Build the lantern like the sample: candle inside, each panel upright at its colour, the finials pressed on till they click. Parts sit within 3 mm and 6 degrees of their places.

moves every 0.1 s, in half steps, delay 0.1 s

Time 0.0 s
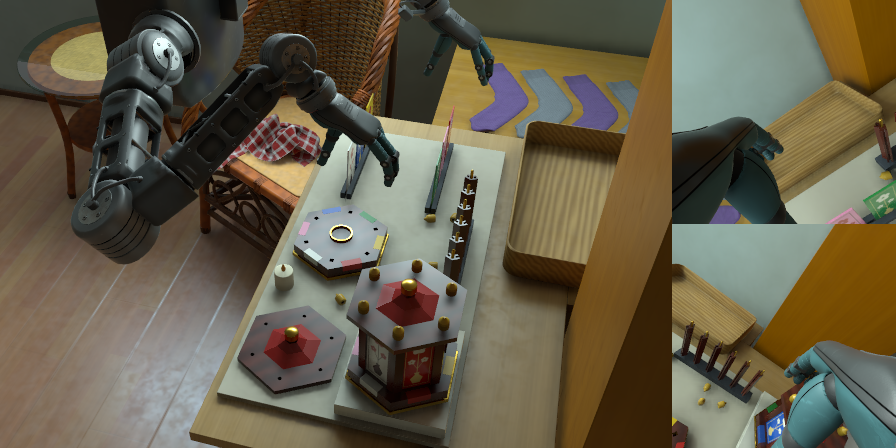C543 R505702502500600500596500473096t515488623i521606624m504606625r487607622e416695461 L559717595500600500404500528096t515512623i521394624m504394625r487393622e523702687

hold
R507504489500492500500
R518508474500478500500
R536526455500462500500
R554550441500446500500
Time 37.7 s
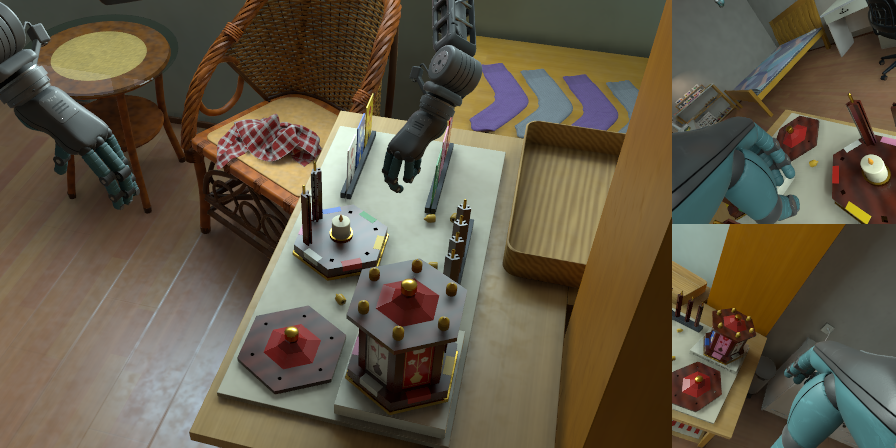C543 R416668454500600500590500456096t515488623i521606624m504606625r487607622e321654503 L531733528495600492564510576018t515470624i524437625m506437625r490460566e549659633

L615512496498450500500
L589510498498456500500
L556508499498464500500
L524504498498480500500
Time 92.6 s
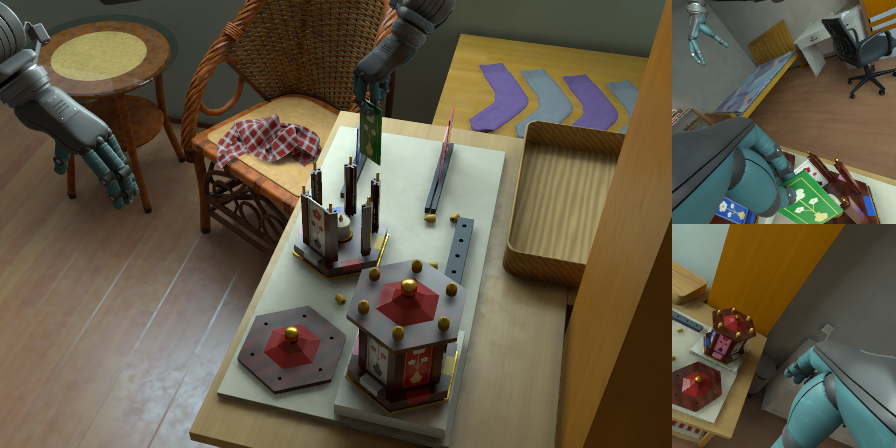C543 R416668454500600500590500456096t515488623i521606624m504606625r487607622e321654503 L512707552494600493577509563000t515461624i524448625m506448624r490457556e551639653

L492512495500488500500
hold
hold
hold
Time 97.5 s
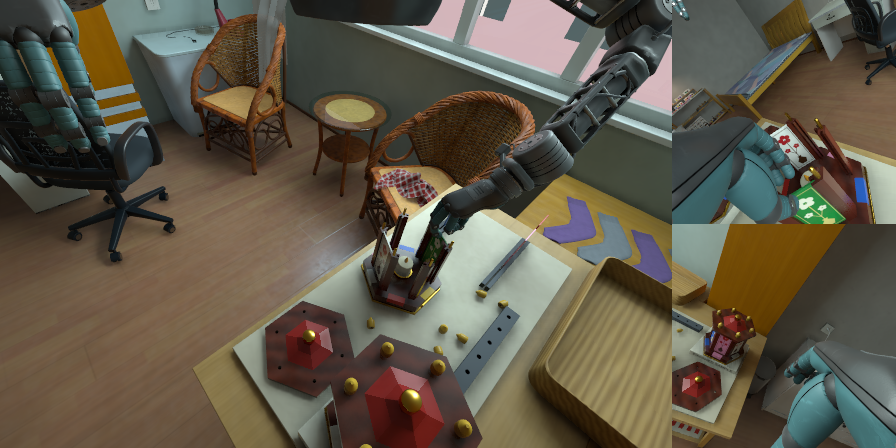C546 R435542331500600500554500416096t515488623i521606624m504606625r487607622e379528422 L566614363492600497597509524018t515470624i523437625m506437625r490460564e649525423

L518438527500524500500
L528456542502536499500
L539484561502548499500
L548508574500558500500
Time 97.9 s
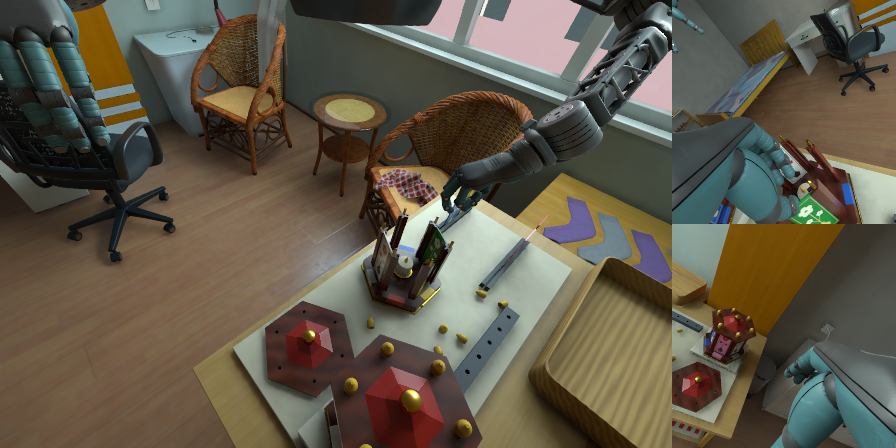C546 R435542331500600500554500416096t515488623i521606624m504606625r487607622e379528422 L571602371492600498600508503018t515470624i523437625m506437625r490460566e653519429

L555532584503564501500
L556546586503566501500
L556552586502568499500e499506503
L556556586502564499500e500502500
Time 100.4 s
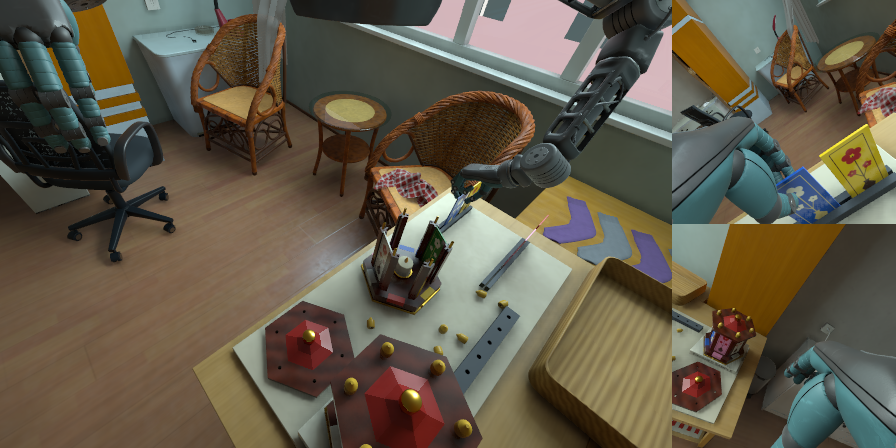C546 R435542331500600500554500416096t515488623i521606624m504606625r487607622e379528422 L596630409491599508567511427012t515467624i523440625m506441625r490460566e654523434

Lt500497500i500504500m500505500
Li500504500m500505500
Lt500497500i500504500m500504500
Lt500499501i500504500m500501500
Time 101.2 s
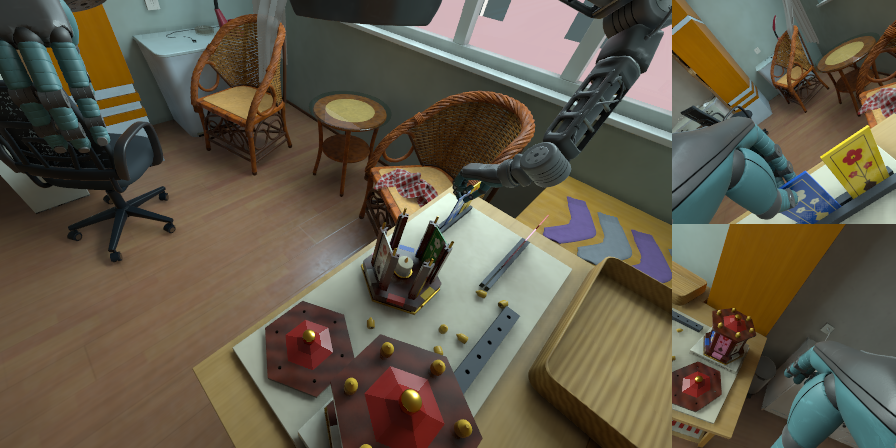C546 R435542331500600500554500416096t515488623i521606624m504606625r487607622e379528422 L595629409491599508567512427001t515464624i523447625m506448625r490460566e654522435

L501470497r500500497
L495460494500506500500m500509496r500500497
L483448488500516500500i498506498
L462436472500530500500r500500497
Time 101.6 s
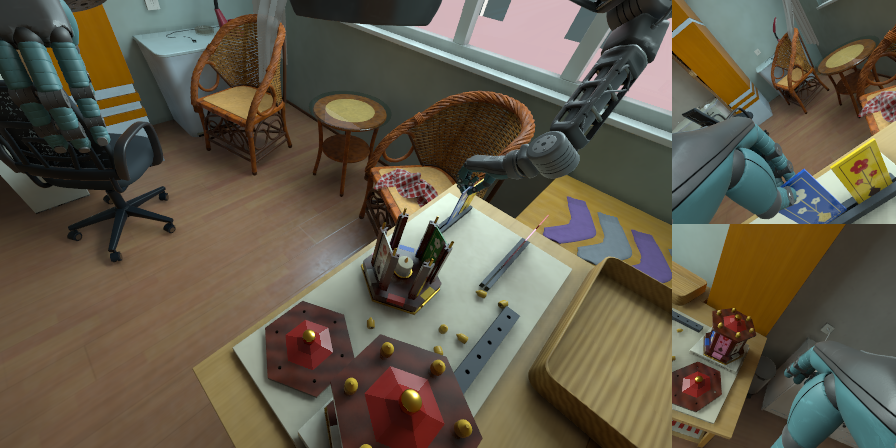C546 R435542331500600500554500416096t515488623i521606624m504606625r487607622e379528422 L595622409492599507566511425000t515461623i524448624m506449625r490460562e655519437

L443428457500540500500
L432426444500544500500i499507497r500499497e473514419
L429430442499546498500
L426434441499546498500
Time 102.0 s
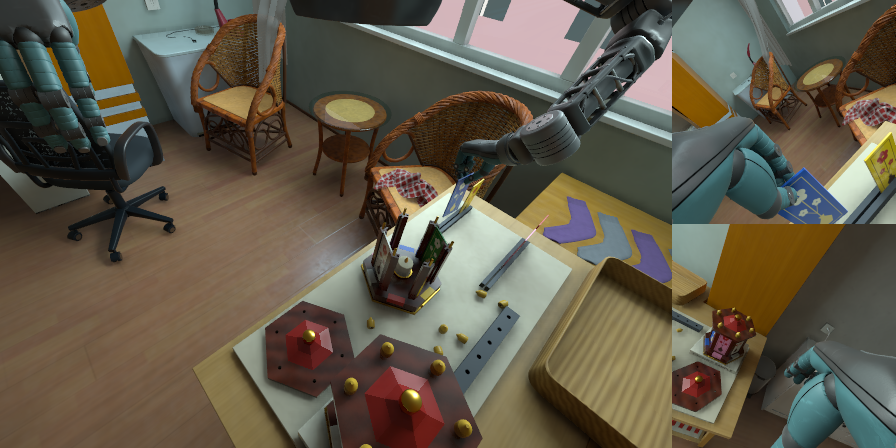C546 R435542331500600500554500416096t515488623i521606624m504606625r487607622e379528422 L584606401494599509543511410000t516462623i523448625m507450625r490460558e652521426

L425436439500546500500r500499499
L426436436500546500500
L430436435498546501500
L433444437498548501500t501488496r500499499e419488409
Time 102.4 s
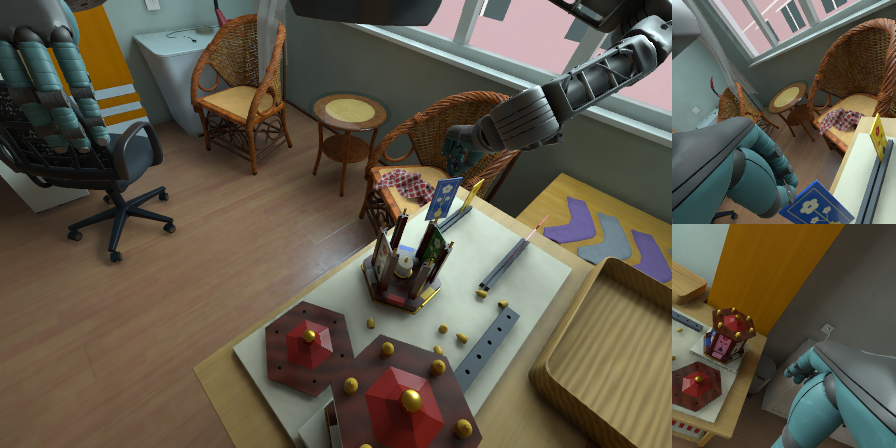C546 R435542331500600500554500416096t515488623i521606624m504606625r487607622e379528422 L569592387498600510510510401000t516458622i523450624m507452624r490458557e639524404

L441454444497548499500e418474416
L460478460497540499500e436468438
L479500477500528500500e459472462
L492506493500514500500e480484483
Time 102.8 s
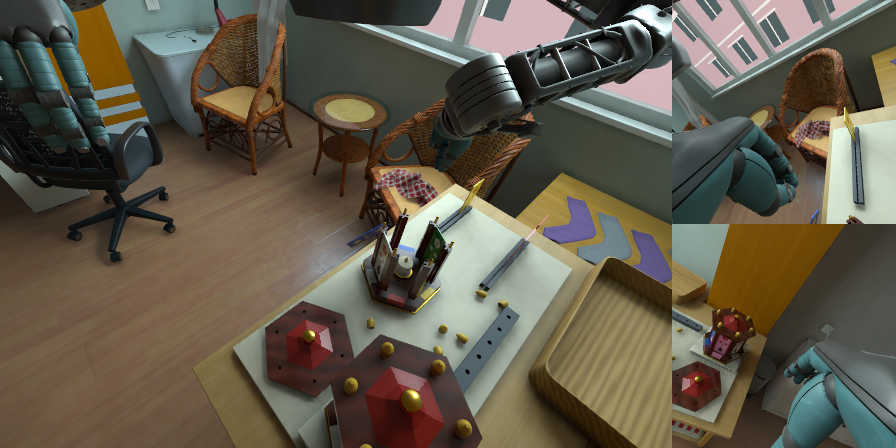C546 R435542331500600500554500416096t515488623i521606624m504606625r487607622e379528422 L556582376501600508476508403000t516458623i523450624m507452624r490457556e623519387

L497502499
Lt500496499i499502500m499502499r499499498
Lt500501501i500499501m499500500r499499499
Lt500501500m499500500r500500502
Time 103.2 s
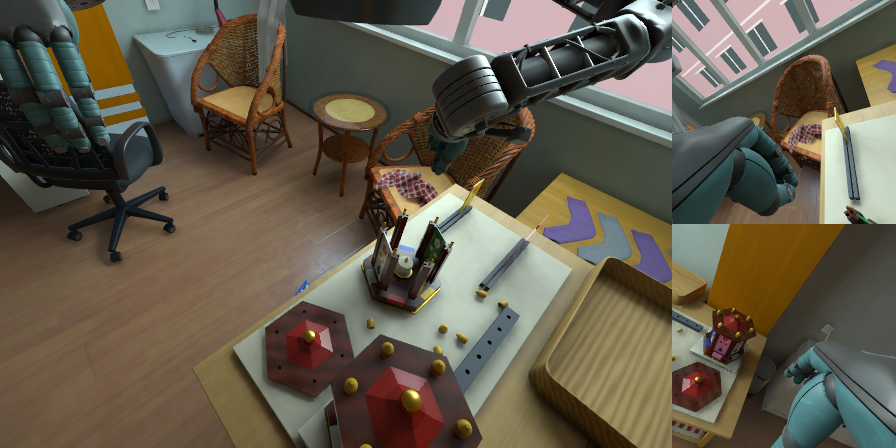C546 R435542331500600500554500416096t515488623i521606624m504606625r487607622e379528422 L555583375502600508470508405000t516458623i524449624m507452624r490457555e620517385

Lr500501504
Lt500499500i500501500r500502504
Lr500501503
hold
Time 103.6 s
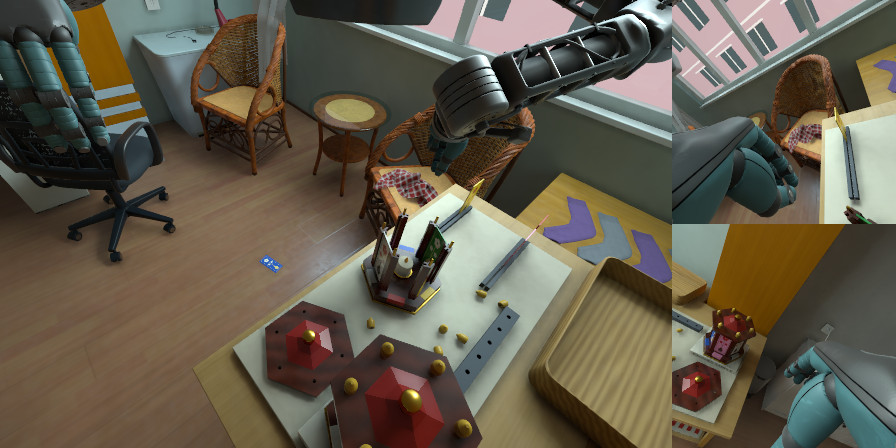C546 R435542331500600500554500416096t515488623i521606624m504606625r487607622e379528423 L555583375502600508470508405000t516460623i524449625m506451625r490458558e621517385

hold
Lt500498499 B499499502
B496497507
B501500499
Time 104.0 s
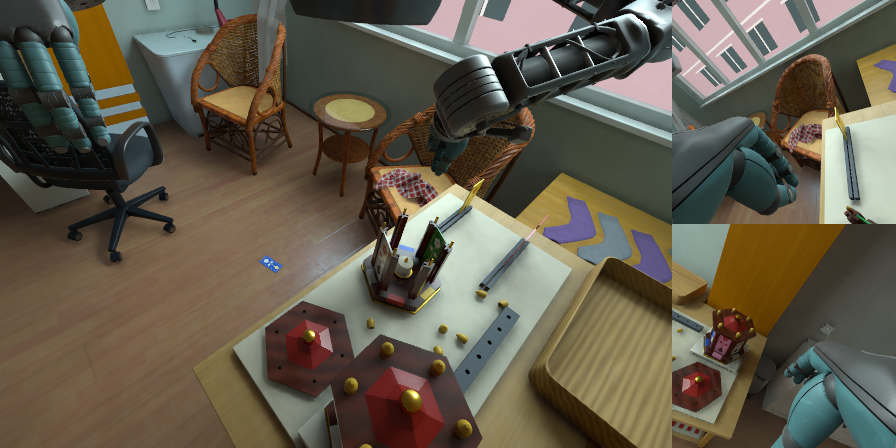C546 R435542330500600500554500416096t515488623i521606624m504606625r487607622e379528422 L555583375502600508470508405000t516459624i524449625m506451625r490458560e621517385

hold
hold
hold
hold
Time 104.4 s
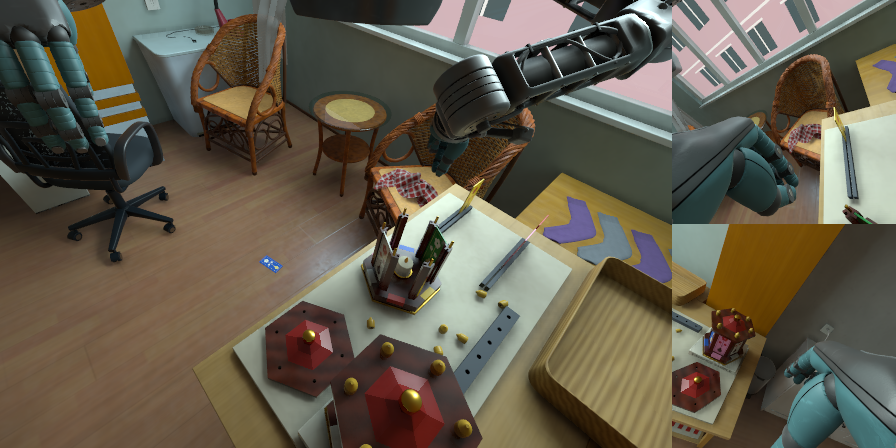C546 R435542330500600500554500416096t515488623i521606624m504606625r487607622e379528422 L555583374502600508470508405000t516459623i524449625m506451625r490458560e620517385

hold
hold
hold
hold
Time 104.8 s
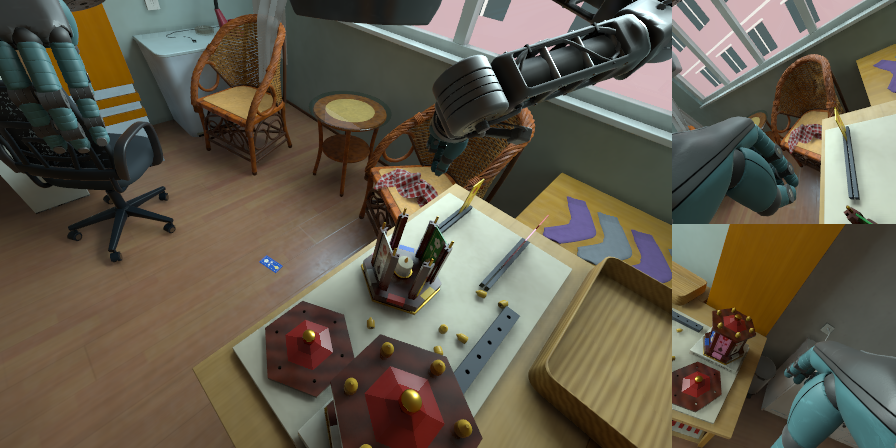C546 R435542331500600500554500416096t515488623i521606624m504606625r487607622e379528422 L555583375502600508470508405000t516459623i524449625m506451625r490458560e620517385

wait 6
B498500502
B495497508
B491492518
B486487528
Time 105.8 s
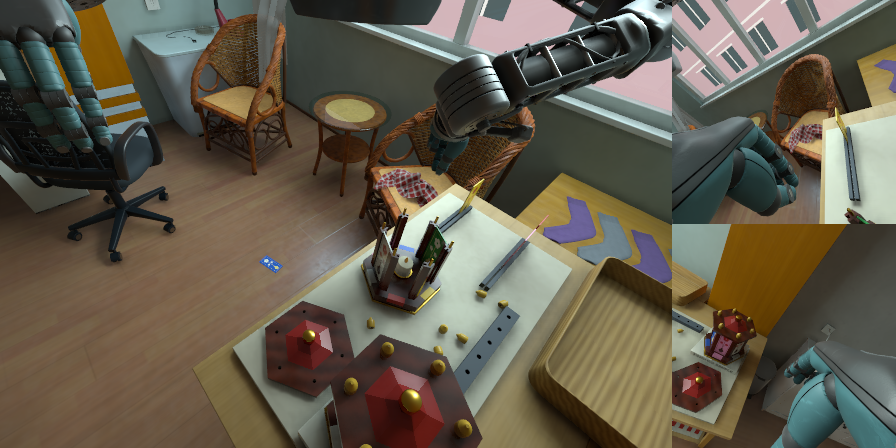C546 R436542331500600500555500416096t515488623i521606624m504606625r487607622e379528422 L556583376502600508471508405000t516459623i524449625m506451625r490458560e621517387

B480484537
B474481545
B468478552
B463476559
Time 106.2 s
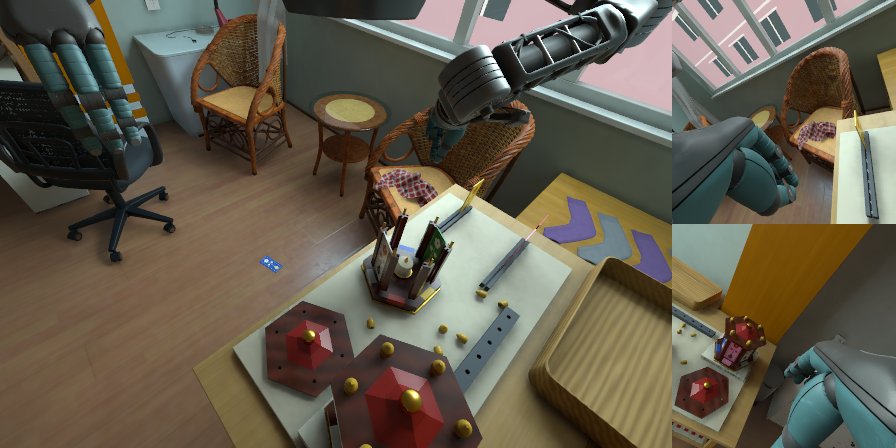C546 R443542331500600500563500423096t515488623i521606624m504606625r487607622e377528415 L557583388501600508481508402000t516459623i524449625m506451625r490458560e621517406

B458474566
B453474571
B448476575
B444477578
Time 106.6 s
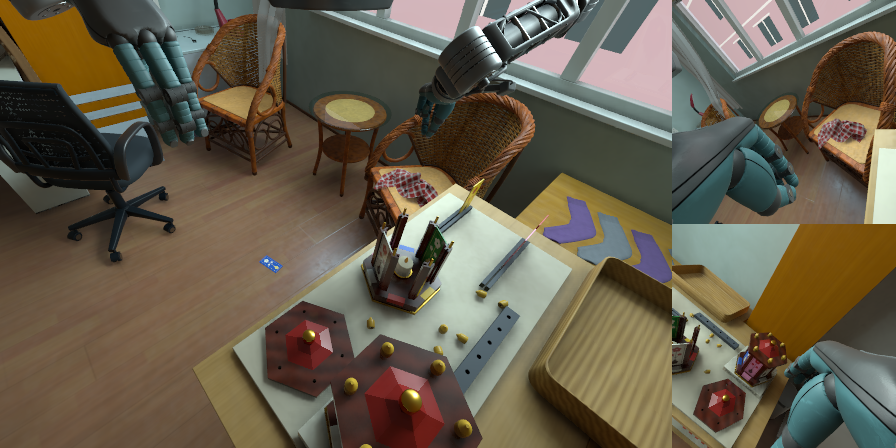C546 R456542336500600500577500436096t515488623i521606624m504606625r487607622e375528407 L557583415499600508500508400000t516459623i524449625m506451625r490458560e616517445

B440479580
B438484581
B438487581
B439491579
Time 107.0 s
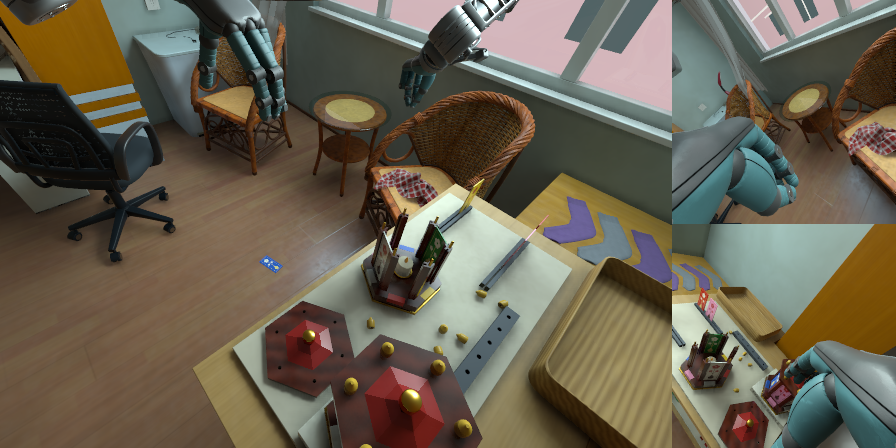C546 R474542352500600500590500457096t515488623i521606624m504606625r487607622e379528401 L553583453497600508524508403000t516459623i524449625m506451625r490458560e603517496

B441495577
B444499573
B448502569
B453504563
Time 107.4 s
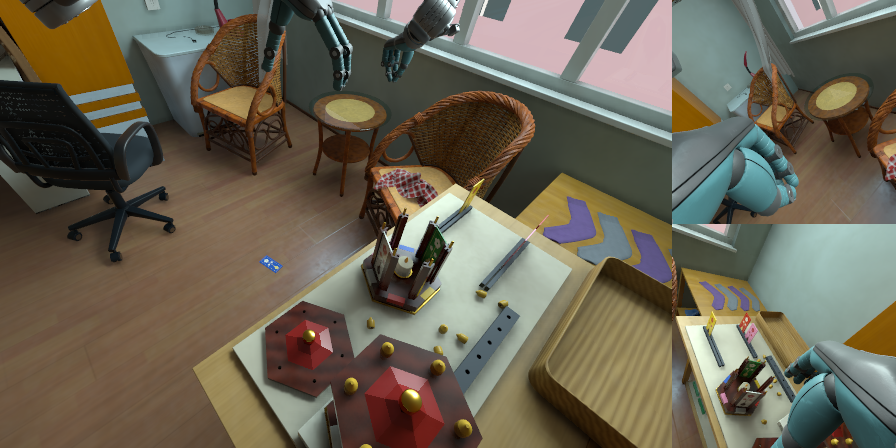C546 R492542376500600500598500479096t515488623i521606624m504606625r487607622e387528401 L545583492496600507546508412000t516459623i524449625m506451625r490458560e584517546

B459506557
B465507549
B472507541
B478506533
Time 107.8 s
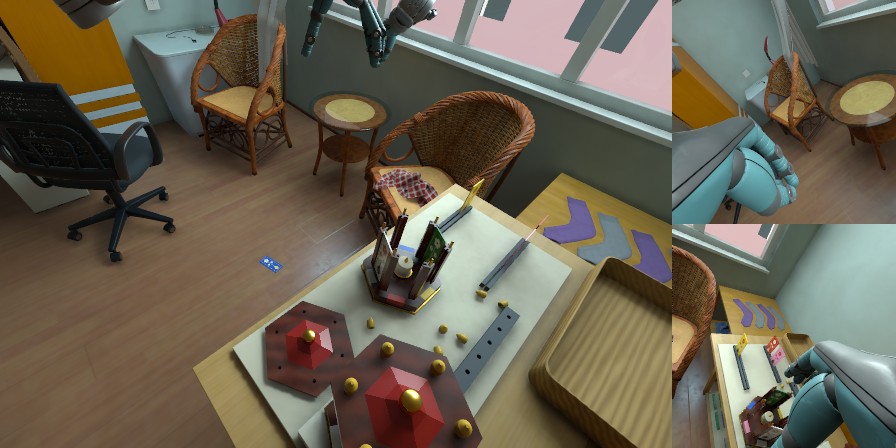C546 R504542398500600500600500496096t515488623i521606624m504606625r487607622e397528404 L537583522495600506561508421000t516459623i524449625m506451625r490458560e565517582

B484504524
B491503514
hold
hold
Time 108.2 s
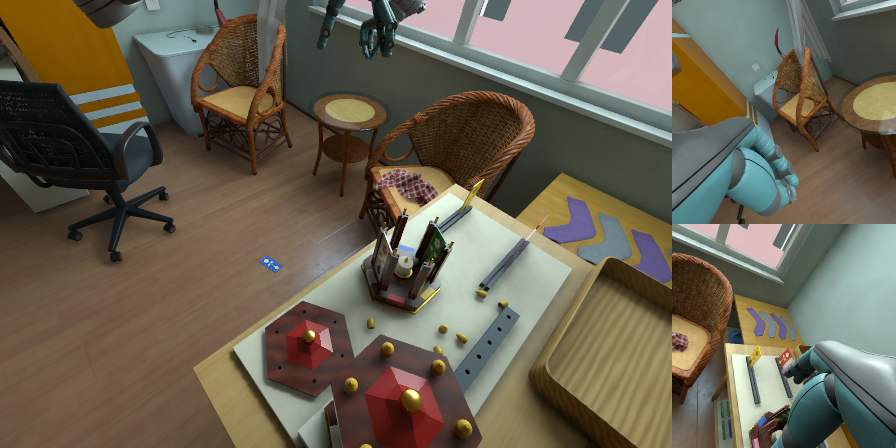C546 R509542409500600500600500504096t515488623i521606624m504606625r487607622e402528407 L532583535494600506567508426000t516459623i524449625m506451625r490458560e556517596

hold
hold
hold
hold
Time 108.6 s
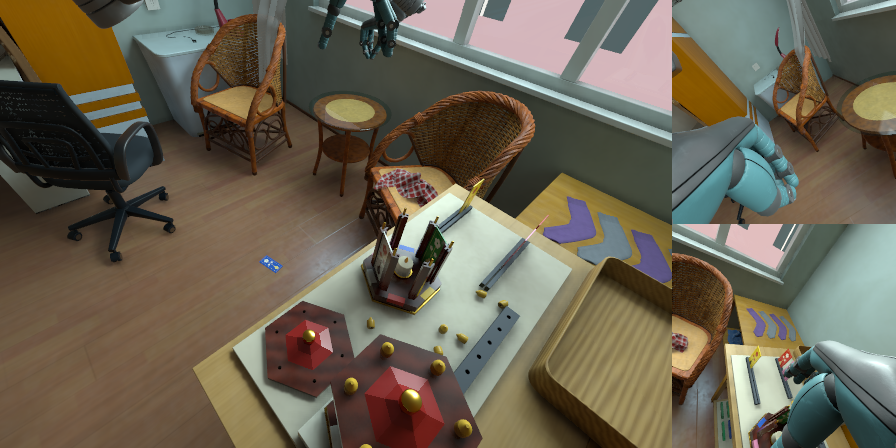C546 R510542409500600500600500504096t515488623i521606624m504606625r487607622e402528407 L532583535494600506567508426000t516459623i524449625m506451625r490458560e556517596

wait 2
Ri501500500r500489501
Ri502500500m501500500r500458494
Ri502500500m502500500r502437467
Rm502500500r503450448
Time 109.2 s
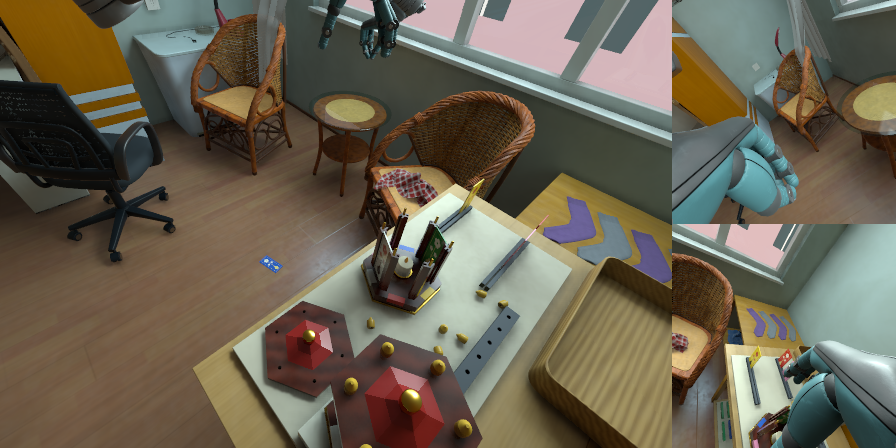C546 R510542409500600500600500504096t515488623i522605624m504606625r487589622e402528407 L532583535494600506567508426000t516459623i524449625m506451625r490458560e556517596

Rr502479458
Rr501496480
Rr500499493
Rt500501500i501499500m500499500r500500495
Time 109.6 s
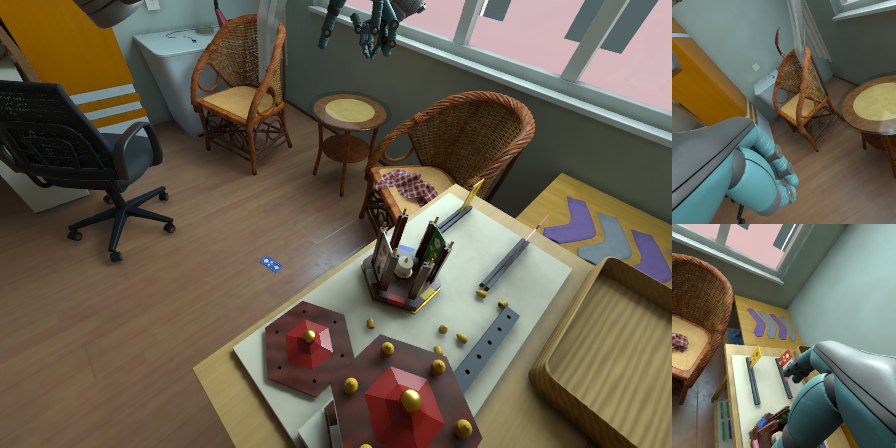C546 R510542409500600500600500504096t515488623i523606624m506606625r490540572e402528407 L532583535494600506567508426000t516459623i524449625m506451625r490458560e556517596

R493514508500496500500t500512501i500486501m500488500r500501496
R482536522500492500500i500486501
R471556537500488500500t500507501i500494500m500488500e445474507
R464564545500486500500t500504500i500498500m500495500e435462508
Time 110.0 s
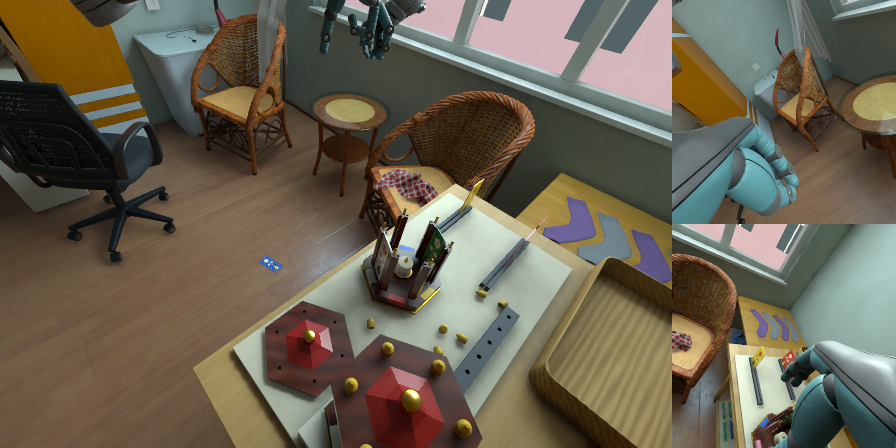C546 R508546411500600500600500507083t515497624i523594625m506597625r490540566e399527407 L532583535494600506567508426000t516459623i524449625m506451625r490458560e556517596

R460570551500484500500t500507501i500496500e446498518
R453582559500482500500t500503500i500498500e452548535
R447592564500480500500t500511501i500494501m500493500r500500499e450566547
R442596567501478502500t500499500i500501500m500499500r500499500
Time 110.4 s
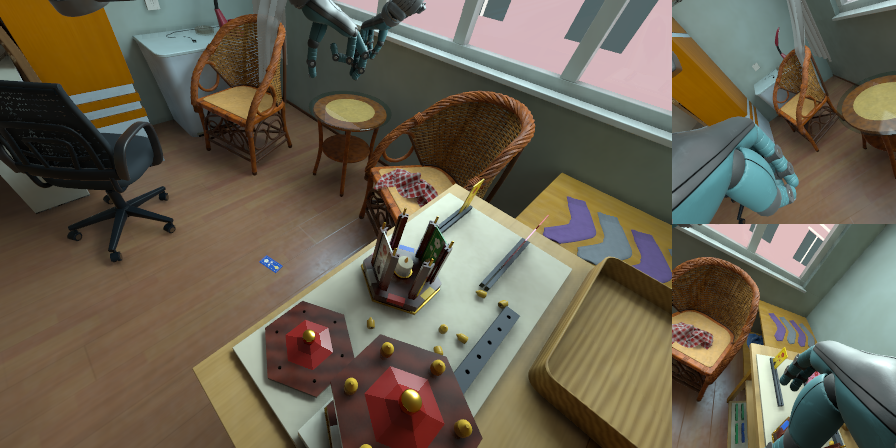C546 R499561422501600500598499519072t515503625i523590625m506592625r490540566e387528412 L532583535494600506567508426000t516459623i524449625m506451625r490458560e556517596

R443594569501478502500r500499500
R443594569501478502500t500495499r500500501
R443594569501478502500r500501500
R443594569501478502500
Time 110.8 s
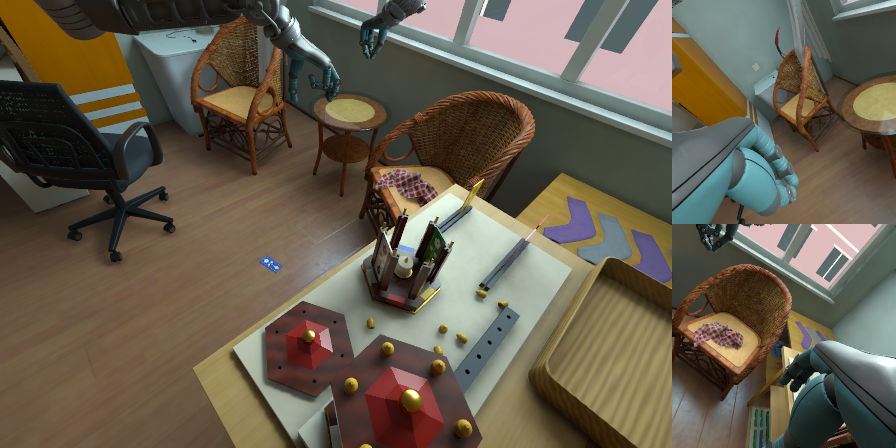C546 R487581437501600500594499534072t515503625i523591625m506591625r490540566e375539423 L532583535494600506567508426000t516459623i524449625m506451625r490458560e556517596

R444592568500480500500
R444592568500480500500
R443594569501480502500
R443594566501480502500
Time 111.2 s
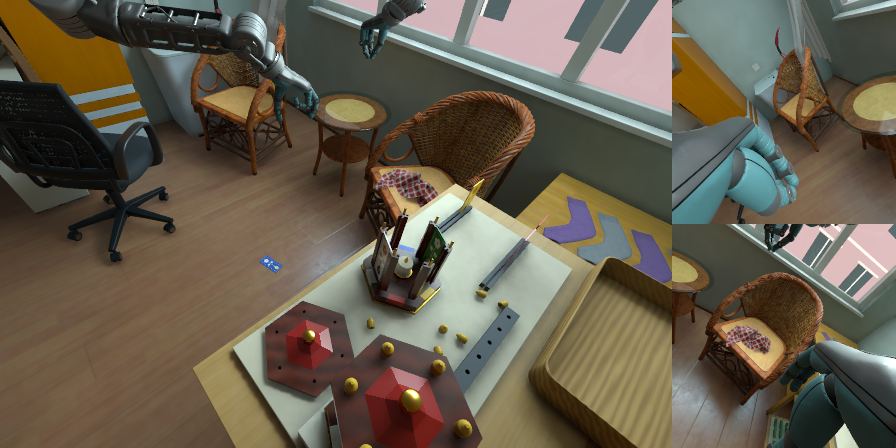C546 R475601452501600500587499549073t515502624i523591625m506591625r490541566e366541433 L532583535494600506567508426000t516459623i524449625m506451625r490458560e556517596

R446594567500480500500
R446594567500480500500
R443594566501480502500
R444596563501480502500
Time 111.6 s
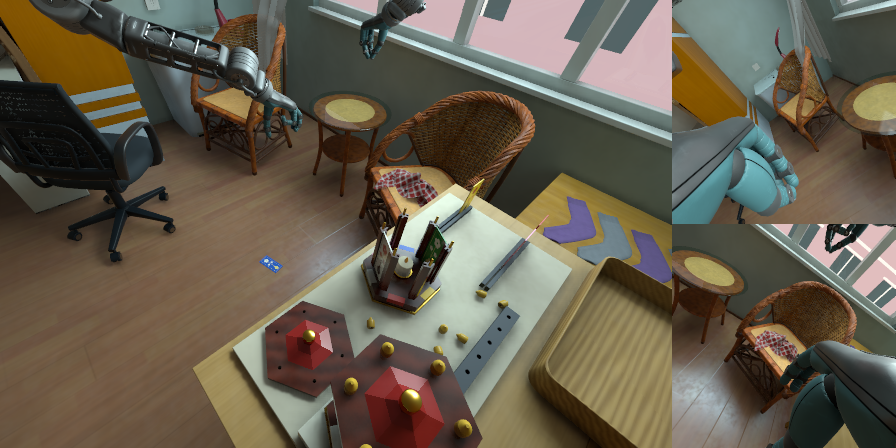C546 R463622466500600500579499561073t515502624i523591625m506591625r490541566e362542439 L532583535494600506567508426000t516459623i524449625m506451625r490458560e556517596

R449596563500482500500e500528531
R449598563502482499500e502532535
R449598563502482499500
R451600558500484500500
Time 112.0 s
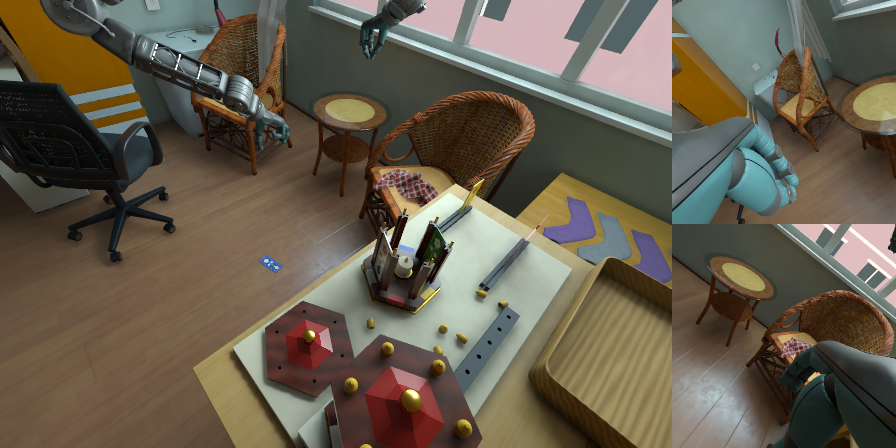C546 R451643481500600501570499572073t515502624i523591625m506591625r490541566e362548446 L532583535494600506567508426000t516459623i524449625m506451625r490458560e556517596

R452602557500484500500
R454604556501484502500
R455604554501486502500e528548538
R459608547500490500500e530550547
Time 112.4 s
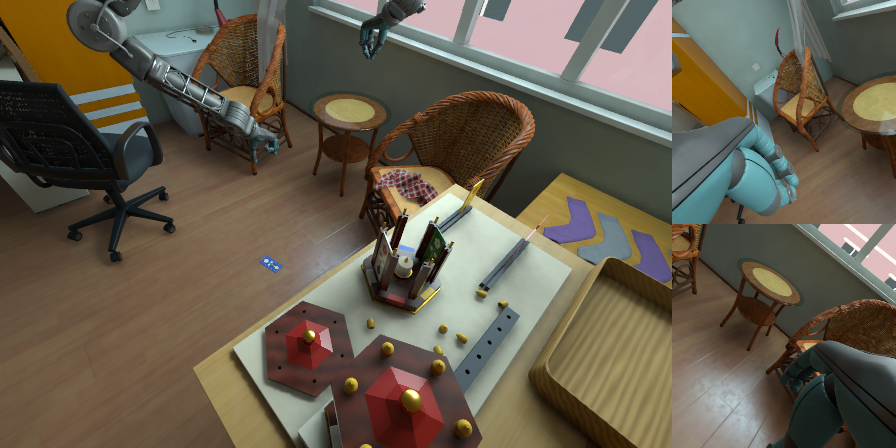C546 R441666493500600501560499580073t515502624i523591625m506591625r490541566e366557452 L532583535494600506567508426000t516459623i524449625m506451625r490458560e556517596

R462612546500492500500e539552552
R469612537e550554551
R476608528e557554557
R483592515
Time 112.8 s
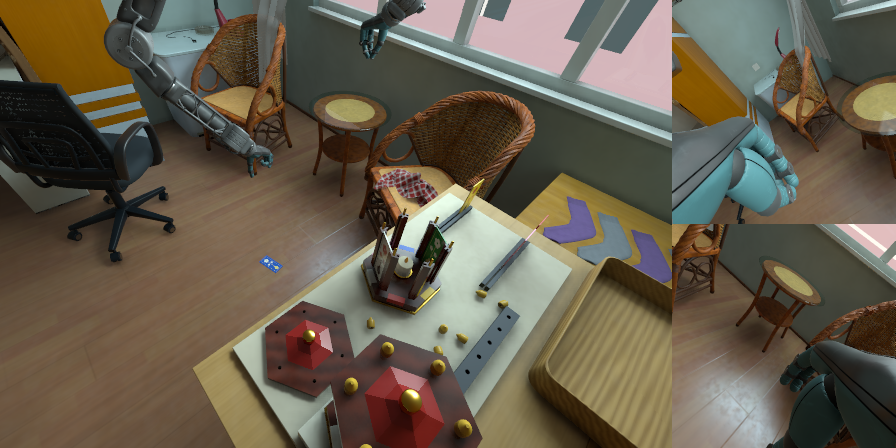C546 R433690503500600501555499583073t515502624i523591625m506591625r490541566e375568462 L532583535494600506567508426000t516459623i524449625m506451625r490458560e556517596

R490566507
R495534503
R497512499
hold
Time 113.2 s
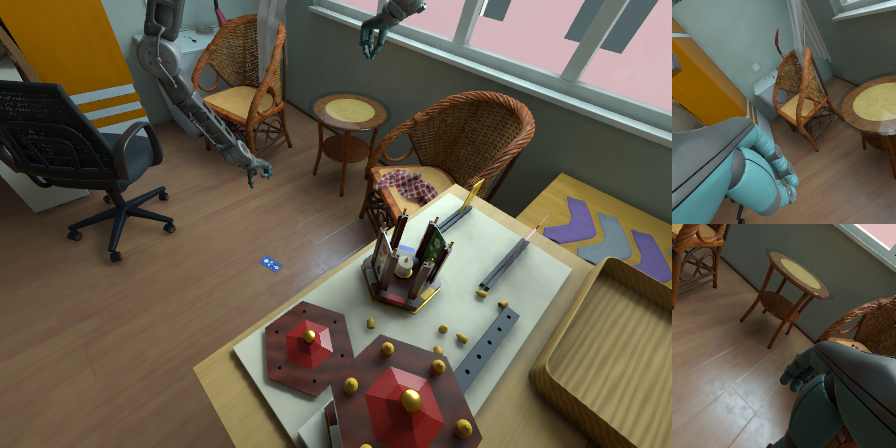C546 R431705506500600501555499583073t515502624i523591625m506591625r490541566e384576472 L532583535494600506567508426000t516459623i524449625m506451625r490458560e556517596

hold
hold
R500502500 L500504500
R500508500e499510498 L500510500e500510500
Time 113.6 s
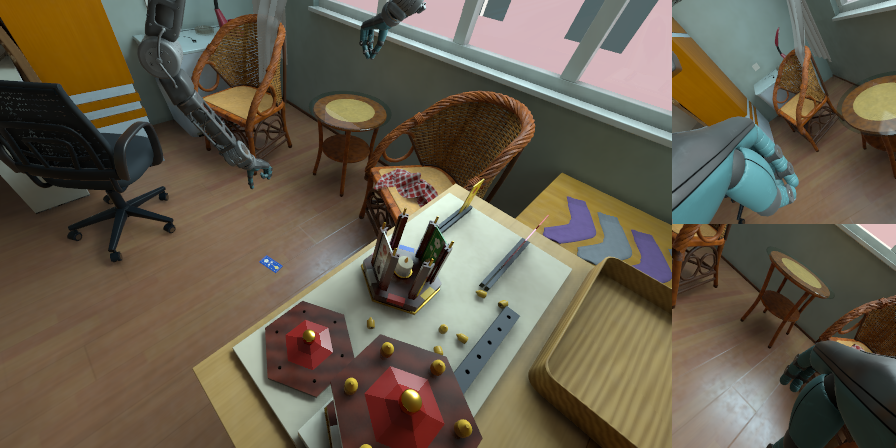C546 R431705505500600501555500583073t515502624i523591625m506591625r490541566e385576472 L532583535494600506567508426000t516459623i524449625m506451625r490458560e556517596

R500516500e498518496 L500516500e500518500
R497522499e498524496 L500522500e500524500
R500528500e499528498 L500526500e500528500
R500534500e500536500 L500534500e500534500
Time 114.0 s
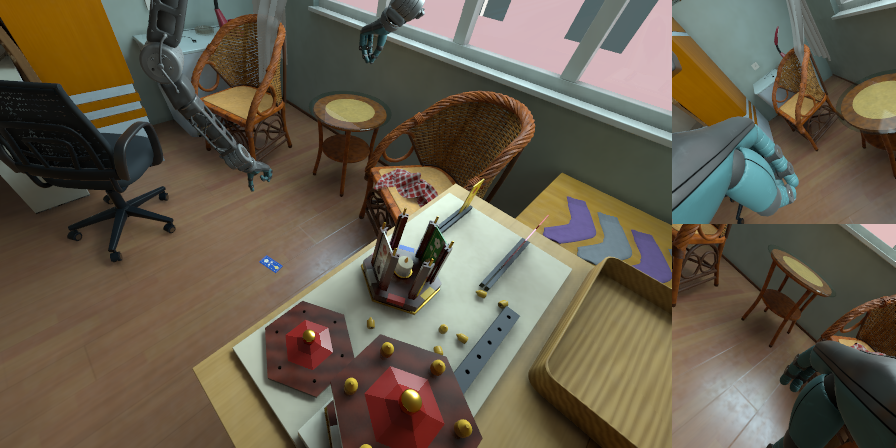C546 R431709505500600501555500583073t515502624i523591625m506591625r490541566e385579472 L532587535494600506567508426000t516459623i524449625m506451625r490458560e556521596

R500540500e502540504 L500540500e500538500
R498546501e505544506 L500546500e500542500
R500550500e508546507 L500548500e499546498
R500546500e505544502 L500546500e500544500
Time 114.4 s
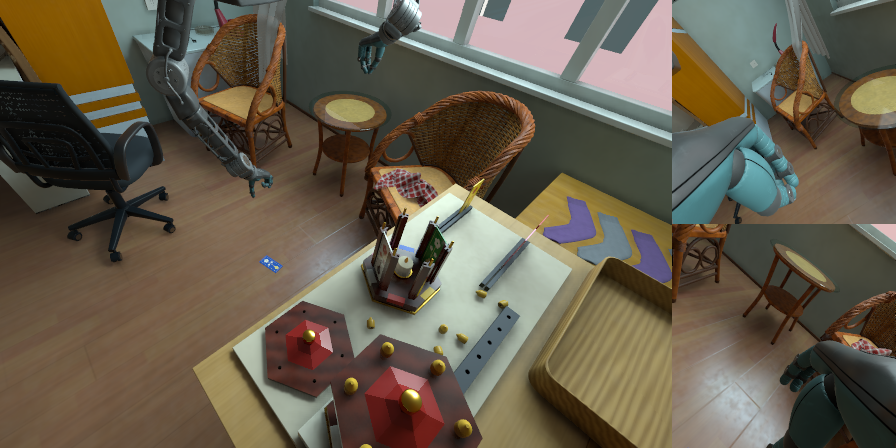C546 R431718506500600501555500583073t515502624i523591625m506591625r490541566e385587473 L532597535494600506567508426000t516459623i524449625m506451625r490458560e556529596

R500542500e503542501 L500542500e500542500
R500540500e500540500 L500540500e500540500
R500540500e500540500 L500540500e500540500
R502540499e500540500 L500540500e500540500
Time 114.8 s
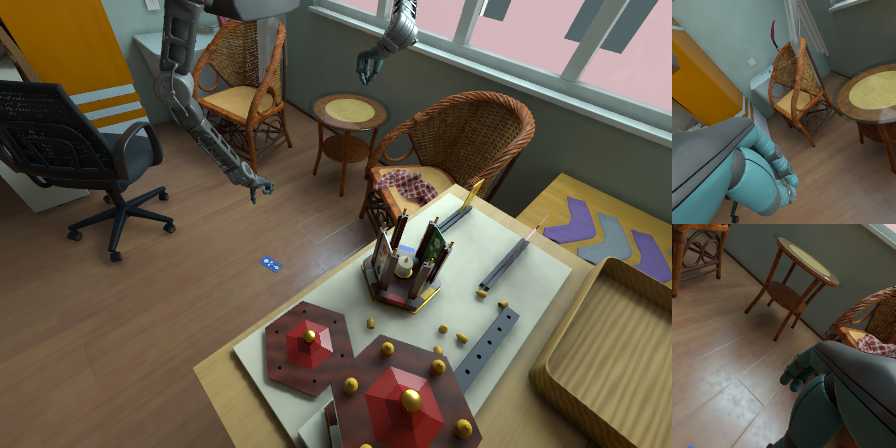C546 R431728506500600501555500583073t515502624i523591625m506591625r490541566e386597473 L532606535494600506567508426000t516459623i524449625m506451625r490458560e556538596

R502540499e501542502 L500542500e500540500
R500538500e499540498 L500540500e500540500
R498538501e496538497 L500536500e500538500
R499540498e500540500 L500538500e500540500
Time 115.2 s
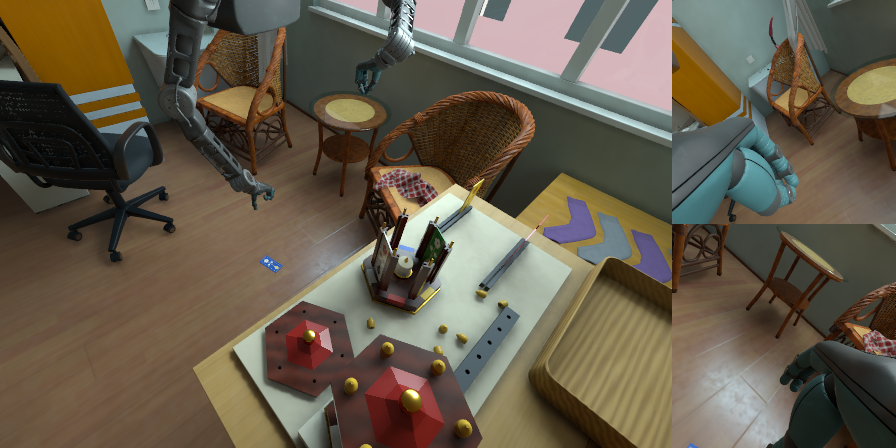C546 R431737505500600501555500583073t515502624i523591625m506591625r490541566e386606473 L532615535494600506567508426000t516459623i524449625m506451625r490458560e556547596

R500540500e501540502 L500540500e500540500
R501538502e500540500 L500540500e500540500
R500538500e499540498 L500538500e500538500
R499540498e499540498 L500538500e500538500
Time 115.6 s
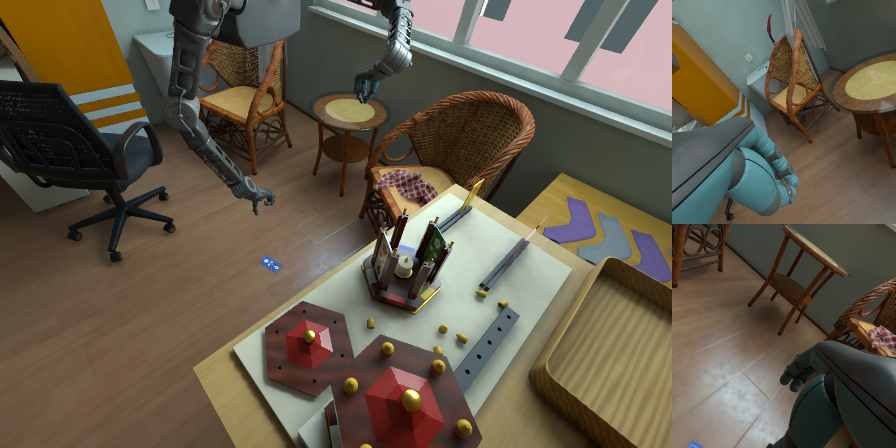C546 R431745506500600501555500583073t515502624i523591625m506591625r490541566e386614473 L532623535494600506567508426000t516459623i524449625m506451625r490458560e556556596

R500542500e503542501 L500542500e500542500
R501538502e500540500 L500540500e500540500
R500538500e497538499 L500538500e500538500
R499542498e501542502 L500542500e500540500
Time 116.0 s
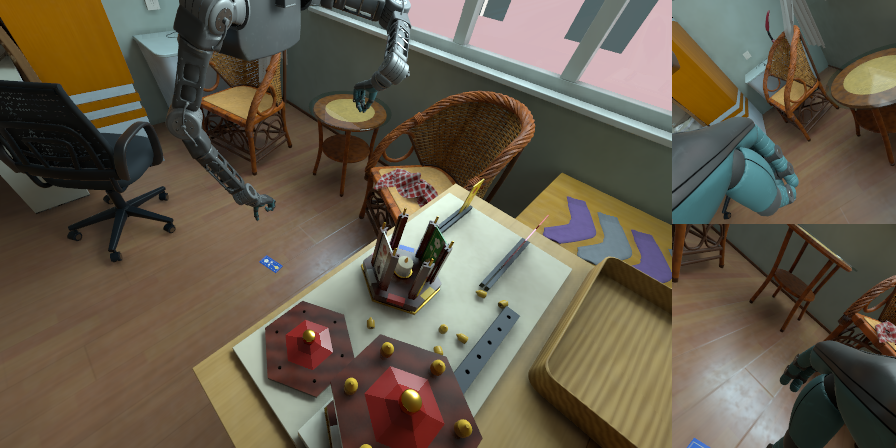C546 R431754506500600501555500583073t515502624i523591625m506591625r490541566e386623473 L532632535494600506567508426000t516459623i524449625m506451625r490458560e556564596

R500542500e501542502 L500542500e500542500
R501540502e500540500 L501540502e500540500
R500540500e499540498 L500538500e500540500
R499538498e499540498 L500538500e500540500
